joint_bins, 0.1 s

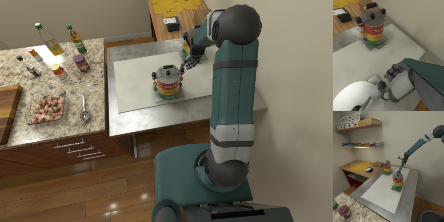R joints 3 42 95 27 71, 651 10 249, 5 57 -82, 38 -77 -51, 34, tips 15 23 124, 24 71 125, 7 71 126. Torso joints 881. Base. Head -4 62. Camera 4 168 934, 46 -3 -88, -7 -100 0

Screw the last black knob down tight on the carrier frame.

127 128 127 123 95 89 128 128 128 128 128 128 128 128 128 128 128 128 128 128 128
